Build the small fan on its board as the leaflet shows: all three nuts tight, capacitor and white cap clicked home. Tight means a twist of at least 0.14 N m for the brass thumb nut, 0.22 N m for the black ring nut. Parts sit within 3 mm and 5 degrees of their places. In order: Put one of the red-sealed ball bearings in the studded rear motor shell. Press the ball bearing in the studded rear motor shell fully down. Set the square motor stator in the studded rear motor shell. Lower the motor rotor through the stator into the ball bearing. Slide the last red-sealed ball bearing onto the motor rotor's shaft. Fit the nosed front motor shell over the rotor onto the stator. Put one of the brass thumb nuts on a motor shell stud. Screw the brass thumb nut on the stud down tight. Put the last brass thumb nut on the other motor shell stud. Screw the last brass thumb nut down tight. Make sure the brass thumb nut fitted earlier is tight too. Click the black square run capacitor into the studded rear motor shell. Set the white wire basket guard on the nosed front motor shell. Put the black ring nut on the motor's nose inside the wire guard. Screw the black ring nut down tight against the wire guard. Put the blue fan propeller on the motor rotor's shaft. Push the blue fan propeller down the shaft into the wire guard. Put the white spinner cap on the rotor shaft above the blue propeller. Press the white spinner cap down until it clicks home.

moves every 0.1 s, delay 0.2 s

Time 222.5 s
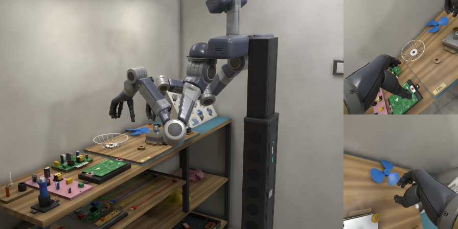C514 R469631777500600501455500589029t515525624i524569625m506569625r490540566l479539559e549603786 L445605676500600500571500430096t515509624i521398625m504398625r488397622l473400605e502607617

R497513547500505500500
R498515547500505501500
R498515546500505501500
R498514542500505501500
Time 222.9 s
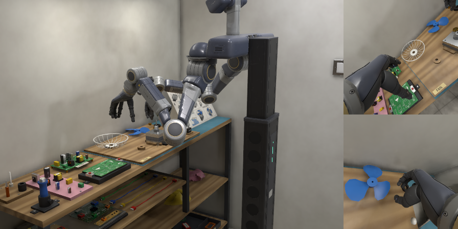C514 R466636795501600500461500592029t515525624i524569625m506569625r490540566l479539559e551602790 L445605675500600500571500430096t515509624i521398625m504398625r488397622l473400605e502607617

R498512537501505501500
R499509529501503500500e497493506
R499505519500502500500
R501502509
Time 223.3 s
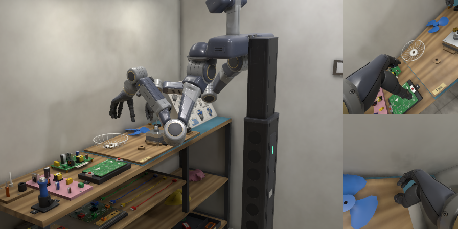C514 R465643814500600500468500595029t515525624i524569625m506569625r490540566l479539559e552600792 L445605676500600500571500430096t515509624i521398625m504398625r488397622l473400605e502607617

R501500502
hold
hold
hold
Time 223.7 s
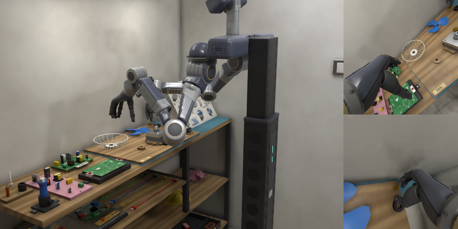C514 R464644819500600500470500595029t515525624i524569625m506569625r490540566l479539559e552599793 L445605676500600500571500430096t515509624i521398625m504398625r488397622l473400605e502607617

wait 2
R502500490500504502500
R503500483499509505500
R503499487499512507500
R503499497499514507500
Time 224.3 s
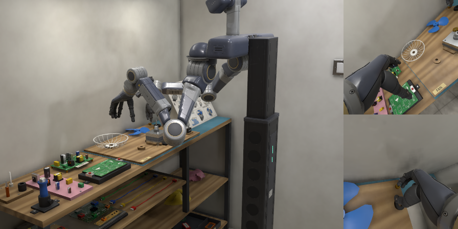C514 R464644816498600500474500597029t515525624i524569625m506569625r490540566l479539559e552600792 L445605676500600500571500430096t515509624i521398625m504398625r488397622l473400605e502607617

R502500513499514507500
R501501525499513506500
R501500526500511505500
R501500520500507504500
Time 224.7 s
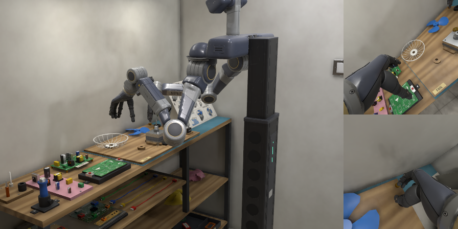C514 R464644818487599500494500600029t515525624i524569625m506569625r490540566l479539559e552602790 L445605675500600500571500430096t515509624i521398625m504398625r488397622l473400605e502607617

R501499511500504502500
hold
hold
hold
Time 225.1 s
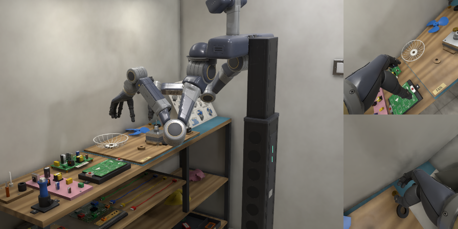C514 R464644826483598501504500600029t515525624i524569625m506569625r490540566l479539559e551600791 L445605676500600500571500430096t515509624i521398625m504398625r488397622l473400605e502607617

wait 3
R501506500500499501500
R501512500
R502515500
R501513500e499499499
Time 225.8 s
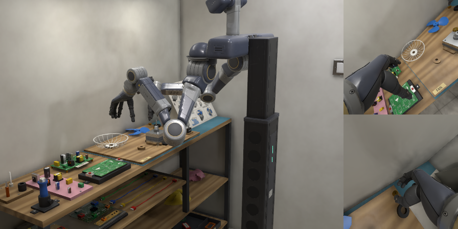C514 R464647825482598501503500600029t515525624i524569625m506569625r490540566l479539559e551601790 L445605676500600500571500430096t515509624i521398625m504398625r488397622l473400605e502607617

R501512500e499499500
R501509500
R501505499
hold
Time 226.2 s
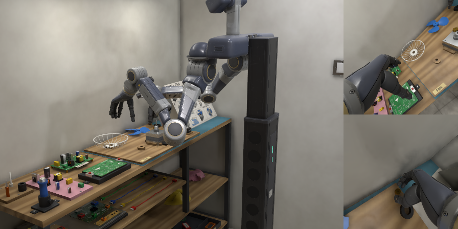C514 R464653826482598501503500600029t515525624i524569625m506569625r490540566l479539559e551602790 L445605676500600500571500430096t515509624i521398625m504398625r488397622l473400605e502607617

R502500500
Rt500504500i500496500m500496500
Ri500495500m500495500
Rt500504500i500495500m500494500
Rt500504500i500495500m500494499
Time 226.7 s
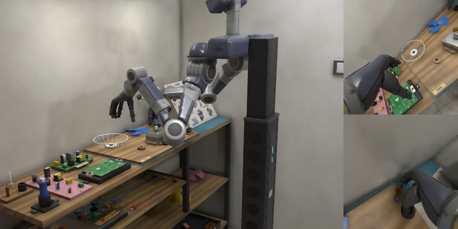C514 R464653825482598501503500600028t515526624i524568625m507569625r490540566l479539559e551602790 L445605676500600500571500430096t515509624i521398625m504398625r488397622l473400605e502607617

Rm500494499
Rt500503500
Rt500503499i500498499m499497499
Rt501510497i499494498m499494498r500500498l500501498
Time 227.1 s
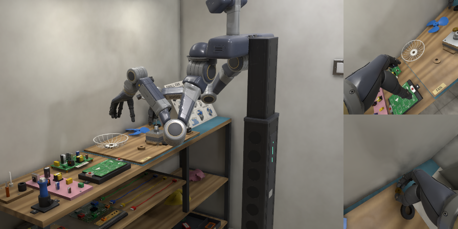C514 R464653826482598501503500600018t515530624i524562626m507565626r490540566l479539559e551602790 L445605676500600500571500430096t515509624i521398625m504398625r488397622l473400605e502607617

Rt502517494i498491497m499491496r500500497l500500497
Rt502517494i498490496l501500497
Rt502510497i499492497m500497499r500500497l501501497
Rr500500497l501501498
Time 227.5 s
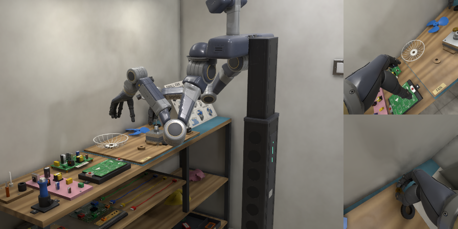C514 R464653825482598501503500600012t515534623i524561625m506560624r490540564l479539557e551602790 L445605676500600500571500430096t515509624i521398625m504398625r488397622l473400605e502607617

R501499500i499492498l500500498
R501495500r500500497l500500498
R501489500
R501485500
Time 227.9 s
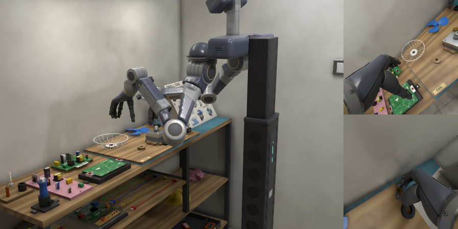C514 R464653825482598501503500600012t515534623i524561625m506560624r491540560l479540554e551602790 L445605675500600500571500430096t515509624i521398625m504398625r488397622l473400605e502607617

R501483500r499501498l500501498
R501485501
R501488500
R501493500r500501499l500501499
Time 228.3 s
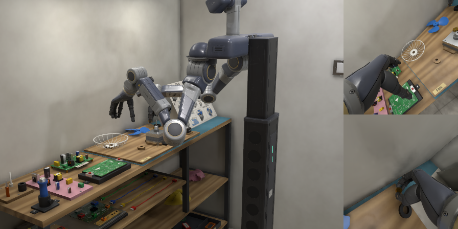C514 R464648825482598501503500600012t515534623i524561625m506560624r490540558l479540552e551601791 L445605676500600500571500430096t515509624i521398625m504398625r488397622l473400605e502607617

R501497500
hold
Ri498491497r500502499
hold
